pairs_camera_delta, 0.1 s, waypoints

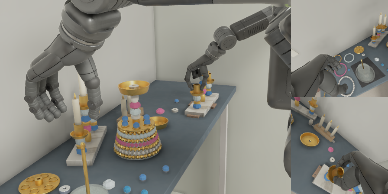R 207 -40 1363, 5 95 32, -91 -8 40, 21, tips 15 29 124, 23 65 125, 6 65 125, -10 42 56, -22 42 51. L -110 19 533, 13 87 48, 91 9 -40, 47, tips 15 -16 124, 21 -78 126, 4 -78 125, -12 -78 122, -27 -80 109. Base. Camera 518, -5 -95 -32

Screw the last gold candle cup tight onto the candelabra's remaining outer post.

R: position x=-1 y=+0 z=+1 rotation rx=+1.5 ry=+28.0 rz=+9.5 grip=-14 thumb thumb_x=+2 thumb_y=+20 thumb_z=-6 index index_x=-1 index_y=-10 index_z=-3 middle middle_x=+0 middle_y=-10 middle_z=-3 ring ring_x=+0 ring_y=+0 ring_z=+0 little little_x=+0 little_y=+0 little_z=+0 | L: position x=+0 y=+0 z=+0 grip=+1 thumb thumb_x=+0 thumb_y=+0 thumb_z=+0 index index_x=+0 index_y=+0 index_z=+0 middle middle_x=+0 middle_y=+0 middle_z=+0 ring ring_x=+0 ring_y=+0 ring_z=+0 little little_x=+0 little_y=+0 little_z=+0 | base forward=+0 left=+0 turn_left=+0.0
